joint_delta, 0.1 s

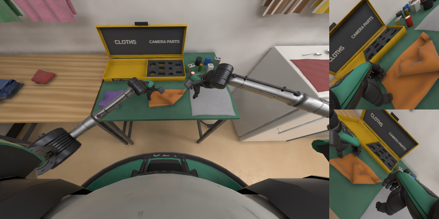R joints 55 58 -73 120 37 -62 54, 455 -144 116, -1 0 -100, 97 24 -1, 47, tips 15 16 125, 21 78 125, 4 78 125, -12 79 121, -27 81 109. L joints 28 27 -47 95 12 -62 39, 514 83 21, 4 0 -100, -98 18 -4, 52, tips 15 -13 124, 21 -80 125, 4 -80 125, -13 -80 122, -28 -83 109. Torso joints 327. Base. Head 0 57. Camera 90 0 566, 50 0 -87, 0 -100 0

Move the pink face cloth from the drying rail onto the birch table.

R500500500500500500500501t500500500m500500501r500500500l500500500 L498499499494498507500500t500500500i500500500m500500500r500500500l500501500 B500500500 E501500
